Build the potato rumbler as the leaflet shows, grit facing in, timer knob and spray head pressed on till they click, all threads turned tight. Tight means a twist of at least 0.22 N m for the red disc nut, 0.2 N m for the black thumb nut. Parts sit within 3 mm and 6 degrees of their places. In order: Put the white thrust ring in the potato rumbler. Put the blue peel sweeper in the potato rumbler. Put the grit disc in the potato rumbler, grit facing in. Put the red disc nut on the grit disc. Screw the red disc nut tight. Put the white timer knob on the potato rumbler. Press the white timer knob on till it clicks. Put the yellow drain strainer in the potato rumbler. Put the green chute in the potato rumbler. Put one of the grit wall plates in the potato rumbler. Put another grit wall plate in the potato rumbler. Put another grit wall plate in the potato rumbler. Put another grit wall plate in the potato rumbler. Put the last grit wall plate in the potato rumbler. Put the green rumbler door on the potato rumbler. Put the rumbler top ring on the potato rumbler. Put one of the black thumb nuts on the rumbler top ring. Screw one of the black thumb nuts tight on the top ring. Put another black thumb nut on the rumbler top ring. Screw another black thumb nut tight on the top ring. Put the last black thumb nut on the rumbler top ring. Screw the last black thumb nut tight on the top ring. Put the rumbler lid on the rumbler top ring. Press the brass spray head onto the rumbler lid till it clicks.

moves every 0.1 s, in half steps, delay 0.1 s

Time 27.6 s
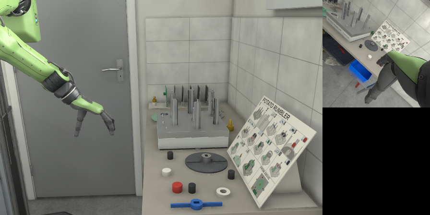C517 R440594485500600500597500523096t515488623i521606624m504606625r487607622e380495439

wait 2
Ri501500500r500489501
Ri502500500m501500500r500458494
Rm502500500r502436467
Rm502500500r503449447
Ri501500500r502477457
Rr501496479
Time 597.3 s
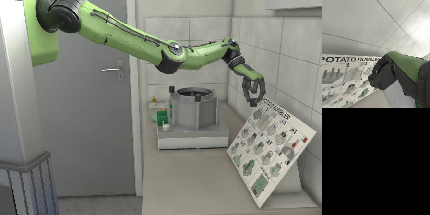C517 R586573520500600491571493429019t515527624i524561625m507561625r490543556e507529500

R500488502502502502500
Rt502519494i498492497m499489495
R500500500500500500500t501516496i498493498m499490496
hold
B500500501
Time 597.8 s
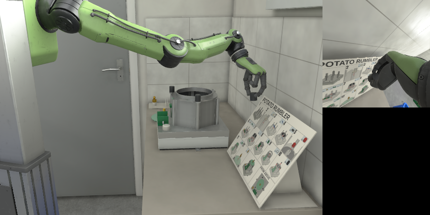C517 R586571521498600492569496428019t516527624i524561625m506560626r490543556e507528501

B504500509
B510500523
R500500506 B517501540
R498502512 B523501555
B528502566
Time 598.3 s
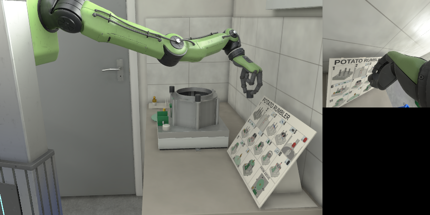C517 R585570534498600493573496432019t516526624i524561625m506560626r490543556e507528511

R496500506 B531502572
B532502575
B530502572
R498498498500500500500 B527502567
B523502556
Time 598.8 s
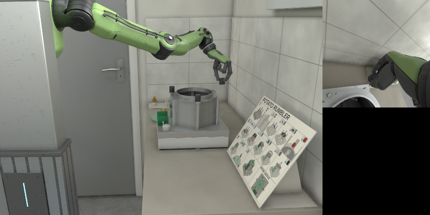C517 R568571599500600492588496452019t516526624i524561625m506560626r490543556e499528556

B518501542
R502498496 B512501525
R504498494 B505501511
R506498492 B498501511
B494501524
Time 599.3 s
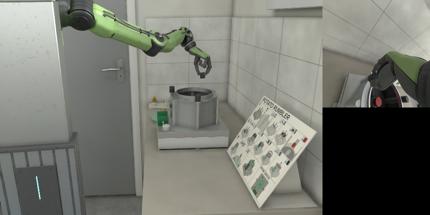C517 R552571631501600492593496464019t516526624i524561625m506560626r490543556e490528579

R498498500 B491500542
B489500557
R492498506 B487500566
B485500572
R500498498 B485500574
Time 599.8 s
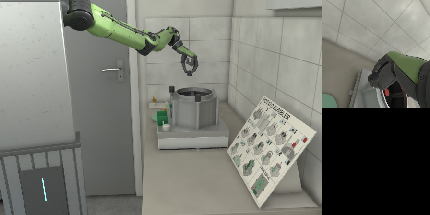C517 R533571650502600493598496479019t516526624i524561625m506560626r490543556e479528589

B485500572
B487500565
B489500554
B493500540
R504500498 B496500523
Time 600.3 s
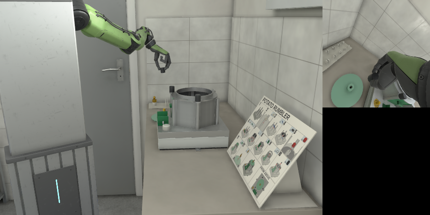C517 R495571675504600494600496504019t516526624i524561625m506560626r490543556e457528603

hold
R506500500
hold
R500500500
hold
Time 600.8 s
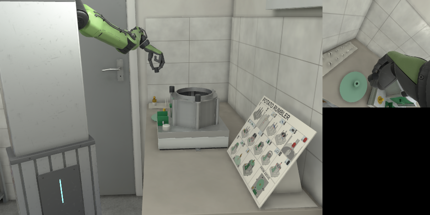C517 R492571677504600493600496507019t516526624i524561625m506560626r490543556e456528604

hold
hold
Rt500516496m500490495
R500504500
R500512500e500514500
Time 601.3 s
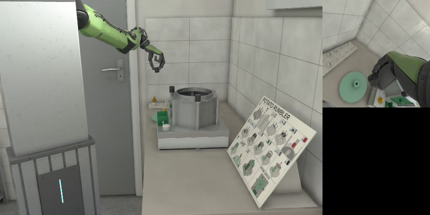C517 R492571677504600494600496507020t515526624i524561625m507560625r490543556e456528604

R500524500e500526500
R500534500t500518495e500536500
R500542500e500540500
R500550498t500519495e498546500
R498552498t501519495m499489495e498546500
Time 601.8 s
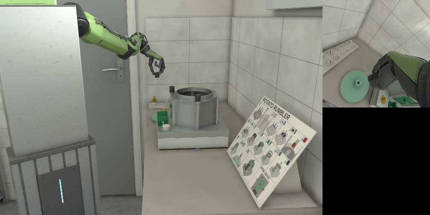C517 R492581677504600494600496507019t515526624i524561625m507560626r490543556e456537604

R498544500e500542500
R500540500e500540500
R500540500e500540500
R500538500e500540500
R500540500t502520494i498492497m499488494e500542500
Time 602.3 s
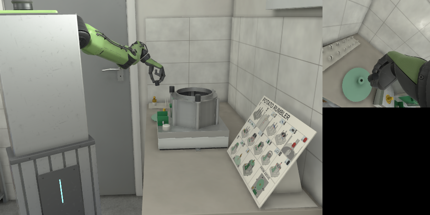C517 R492593677504600494600496507019t515526624i524561625m507560626r490543556e455548604

R500540500e500542500
R500542500t502521494e500544500
R498544500e500544500
R498542500e500544500
R500542498e500544500
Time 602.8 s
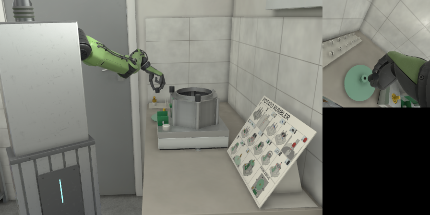C517 R492603677504600494600496507019t515526624i523561625m506560625r490543556e455557604

R500542498e500544500
R500540500e500542500
R500542500t501522493i499491497m499487493e500542500
R500540500e500542500
R500542500e500544500
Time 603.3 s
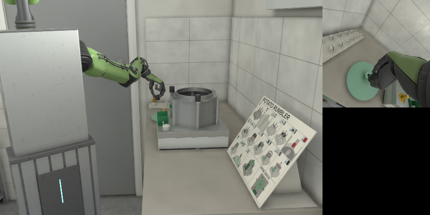C517 R492614677504600494600496507019t515527624i524561625m506560625r490543556e456568604

R500542500t501523493i498490497e500544500
R500544500e500544500
R498540500e500542500
R498532498e502540500
R500520498e502530500
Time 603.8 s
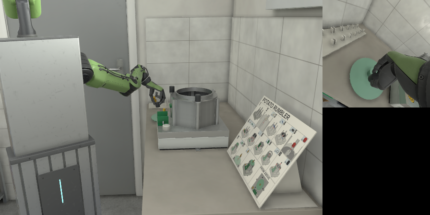C517 R492625677504600494600496507019t515527624i523561625m506560625r490543556e456580604

R500508500
R500500500
hold
hold
hold
R518484498498500502500
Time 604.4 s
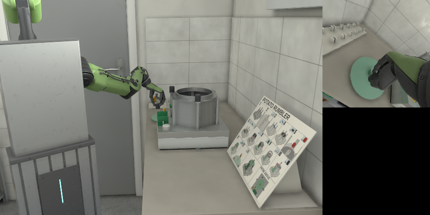C517 R492626677504600494600496507019t515527624i523561625m506560625r490543556e456583604

R540464495496498502500
R568440489492496506500
R584428481490494510500
R594420471490492512500
R591422461492490514500
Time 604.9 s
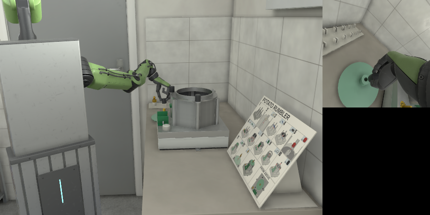C517 R506614674499599488599502510019t515527624i523561625m506560625r490543556e462570605

R589424451492486516500
R585426443494484518500
R583430435496478520500
R583434429500472520500
R581438425502464518500
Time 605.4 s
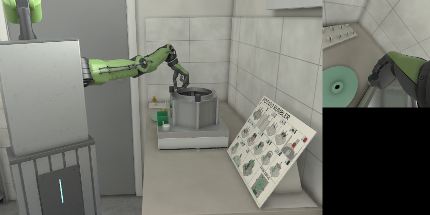C517 R529595659485597482595519525019t515527624i523561625m506560625r490543556e473552599

R577442421504456514500
R577448417508448510500
R575454413512442506500
R577466409514436500500
R575478409516436492500
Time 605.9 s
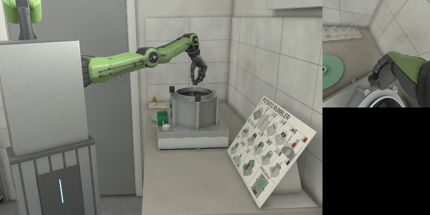C517 R549581638483597481572525564019t515527624i523561625m506560625r490543556e487543584

R561492421514446490500
R543502439512458490500
R529508458508470490500
R522510468506478492500
R516508476504486494500
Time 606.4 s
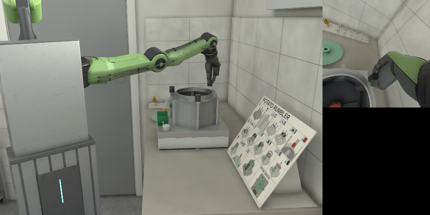C517 R563580621498599488543512590019t515527624i523561625m506560625r490543556e493546574

R512506482504490496500
hold
R500500498500498498500
hold
hold
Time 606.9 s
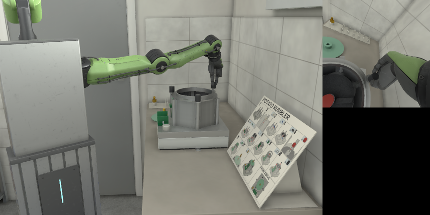C517 R565582619501600490537509592019t515527624i523561625m506560625r490543556e494547572

hold
R498498502504498502500
R496498504506496502500
Rt500523493
hold
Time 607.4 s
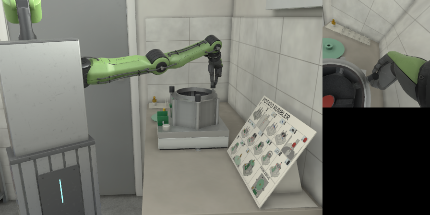C517 R565581619500600493535507593019t515527624i523561625m506560625r490543556e494547572

hold
R500502500
R500512500e500514500
R500520500e500522500
R500516500e500520500
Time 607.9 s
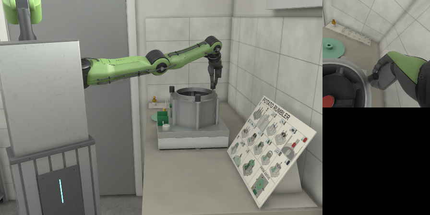C517 R565584619500600493535507593019t514527624i523561625m506560625r490543556e494549572

hold
R500502500
hold
hold
R502502500498516504500t504537484i497483493m499480489r500500501
R504502500496534510500t508552469i496474487m498472483
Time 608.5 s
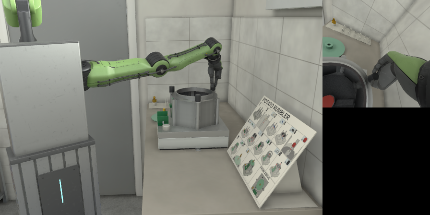C517 R565584619499600492539508592019t514527624i523561625m507561625r490543556e494550572

R506502500492554512500t508554466i496472486m497471482
R504502500488570512500t509554465
R506502498486580510500t511555465i496474487m496470481r500500499
R506502496486582506500t513555464i497476488
R504502494486580500500
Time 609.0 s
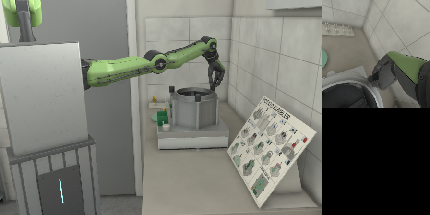C517 R565584620485598489579518559018t510526624i523557624m507560624r490543556e493547574

R500500492488578496500t514557463
R498500492490566494500
R498500492494550494500t511549475i498483492m498478488
R498500492496528496500t504518496i499494498m499492497
R498500494498510500500t500499500i499501500m500501500
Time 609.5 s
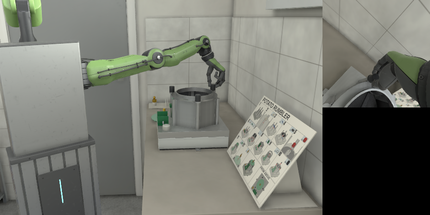C517 R566585619485598491599516505018t511525625i524557624m507560625r490543556e489545580

Rt500497500i499502500m499502500
Rt500497500i499502500m500504500
Rt500496500i500503500m500504500
Rt502492499i500513500m500512500r500498504
Rt503494500i500517500m500511501r500499505
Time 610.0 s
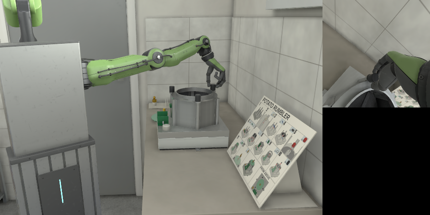C517 R566585618484598491598517504028t511520625i523562625m506564625r490543556e489545579

Rt503498499i501513500r500500506
Rt502501500i501505500m500504500r500499506
R500500500500498500500t502502500i501499500
R500500500502484504500m500501500r500498503
R500500502502466506500r500499502
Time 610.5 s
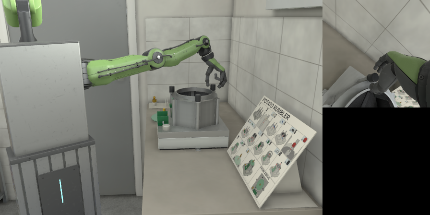C517 R565585619483598490598518509043t515517624i524575625m506575625r490540565e490545579

R500498502506446508500r500500501
R498498502508430506500
R498500502512420504500
R496500502512420498500
R496500500514422494500
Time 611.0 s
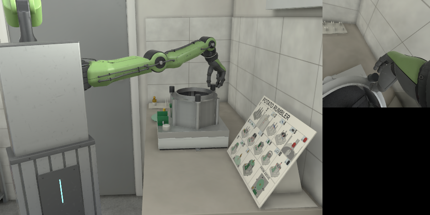C517 R565585619486598488574518564043t515518624i524575625m506575625r490540566e493547574

R494498498514424488500
R494500498510436488500
R494500500506454488500
R498502508504476492500
R502504518504494494500
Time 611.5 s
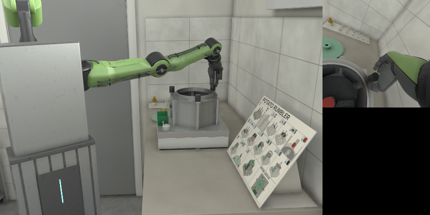C517 R565585620501600493536506593043t515518624i524575625m506575625r490540566e494550572

R492504528
R484502534500500500500t500501500e492494514
R497500540502506496500
R519498538506512488500t501508500
R534498516508514484500t499512499
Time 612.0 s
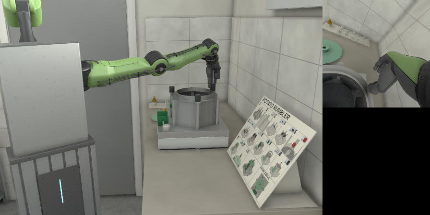C517 R564585627503600495539503592052t518509625i524575625m506575625r490540566e493549574

R542498493506512486500t495514499
R534502470502506494500t491511499
R515504454498498504500t488504499
R489506454494490512500t487495501
R470506468492484516500t490484503
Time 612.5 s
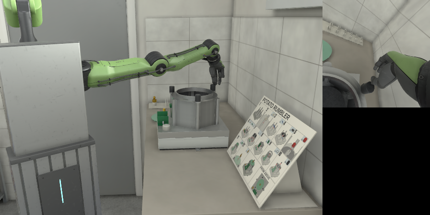C517 R570585625508600496544500590021t516539620i524575625m506575625r490540566e493549574

R462506497494486514500t496475505
R464504524t503470505
R485502540502502498500t510476503
R509498544506510488500t517490502
R528498526508514486500t518502502
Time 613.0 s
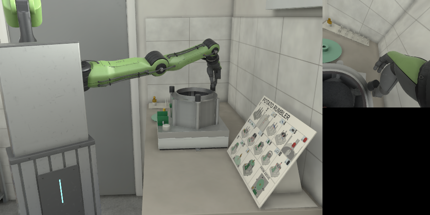C517 R566585626505600495540502592061t504499623i524575625m506575625r490540566e493549574

R536498506506514488500t517512502
R526502488502508494500t513520501
R510506478498498502500t507526500
R488508478496490510500t503529499
R472508484494486514500t500528498
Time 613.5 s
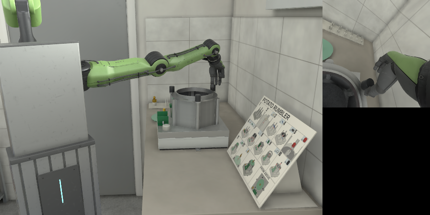C517 R569585623507600496541501591053t521507624i524575625m506575625r490540566e494550573

R466506508494488512500t499524497
R470502532t500519497
R491498544502504496500t500517497
R517498540506512488500t498516498
R534500514508516486500t496501501
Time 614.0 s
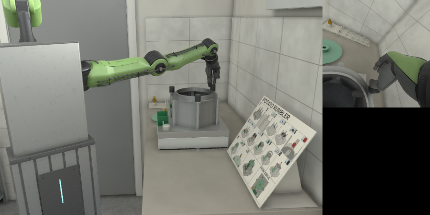C517 R565585629505600495540502592029t519531622i524575625m506575625r490540566e492549575

R540496491508514488500t497489503
R526496488504508492500t497487502
R510498494t497487502
Rt497486501
R502502494500500500500t497486501
